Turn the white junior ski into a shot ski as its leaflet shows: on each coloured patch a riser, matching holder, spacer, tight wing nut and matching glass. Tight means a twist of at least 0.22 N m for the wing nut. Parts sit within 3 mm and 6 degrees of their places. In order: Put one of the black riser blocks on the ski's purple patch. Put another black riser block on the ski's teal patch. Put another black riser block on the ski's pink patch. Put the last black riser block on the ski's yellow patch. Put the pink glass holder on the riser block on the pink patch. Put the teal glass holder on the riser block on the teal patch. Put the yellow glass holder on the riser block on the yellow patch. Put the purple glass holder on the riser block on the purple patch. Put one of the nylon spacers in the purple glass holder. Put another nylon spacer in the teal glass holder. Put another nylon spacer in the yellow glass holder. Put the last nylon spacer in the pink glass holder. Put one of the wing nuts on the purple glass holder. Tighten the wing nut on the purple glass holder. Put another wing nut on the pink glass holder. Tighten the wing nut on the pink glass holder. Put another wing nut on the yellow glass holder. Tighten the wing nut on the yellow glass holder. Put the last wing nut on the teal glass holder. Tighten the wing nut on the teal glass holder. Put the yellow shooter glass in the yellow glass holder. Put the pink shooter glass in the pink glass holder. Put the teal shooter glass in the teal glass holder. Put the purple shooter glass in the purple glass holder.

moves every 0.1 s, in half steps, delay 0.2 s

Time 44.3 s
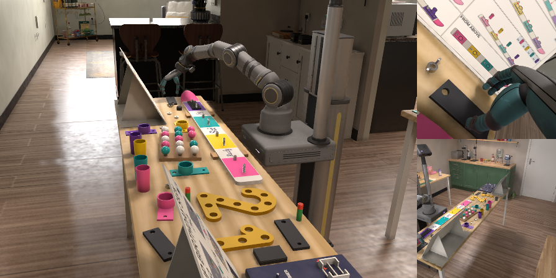C521 R455638753498600500402499479052t512507605i518572605m503572605e530581701

R502534500t500502500i500498500m500497500
R500522500t500504500i500495500m500495500
R500512500m500495500
Rt500504500i500495500m500495500
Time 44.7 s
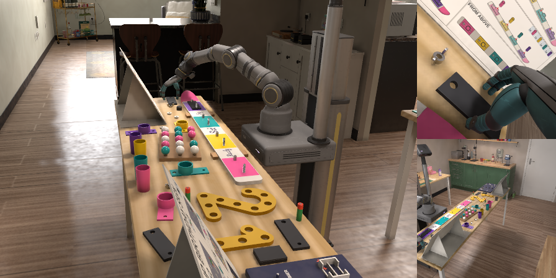C521 R455645753498600500402499480052t512507605i518572605m503571605e529583701

Rt500504500i500495500m500495500
Ri500495500m500495500
Rt500504500i500495500m500495500
Rt500499500i500494500m500499500
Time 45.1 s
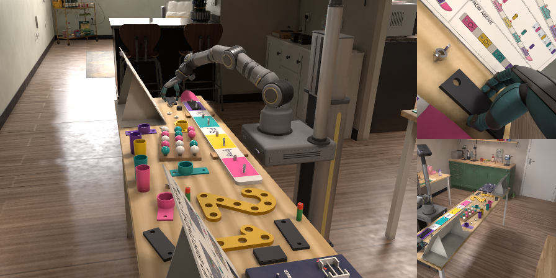C521 R455646753499600500402499480042t512510605i518566605m503565605e529583702

Rt500503500i500498500m500499500
Rt501510499i500496499m500498499
Rt501516497i500493498m500496498
R500492500t501517497i500492498m500495498
R500474498t501517497i499490498m500494499
R500450498i499489498m500493499
